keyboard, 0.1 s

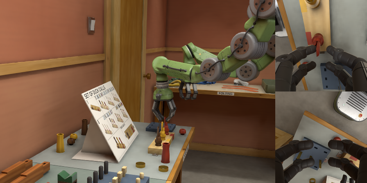R 269 313 1766, 0 100 -1, 25 0 -97, 24, tips 19 -20 131, 18 20 131, -18 20 131, -18 -20 131. L 141 378 1616, 11 99 4, -92 9 38, 18, tips 19 17 146, 18 -17 147, -18 -18 146, -18 17 146. Base. Camera 1301, 0 15 99, 100 -3 0

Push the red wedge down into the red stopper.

R> x1 L> f3 z2 index 0 -1 0
